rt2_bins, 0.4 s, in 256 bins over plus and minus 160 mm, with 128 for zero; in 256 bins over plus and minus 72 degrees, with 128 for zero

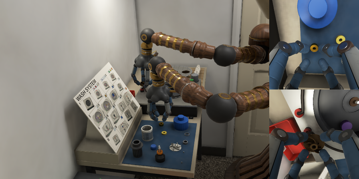R 772 -10 1001, 15 -2 -99, -32 95 -7, 46, tips 0 -33 179, 33 0 178, 0 33 179, -33 0 178. L 660 237 920, 0 0 -100, -66 75 0, 36, tips 0 27 179, 28 0 179, 0 -28 178, -28 0 179. Camera 507 1494 1679, 19 -88 -43, -98 -17 -10

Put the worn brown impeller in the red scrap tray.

0 207 150 118 121 121 151 214 128 128 128 128 128 128 128 128 128 128 128 128 128 128 128 128 128 128 209 128 128 128 128 128 128 128 128 128 128 128 128
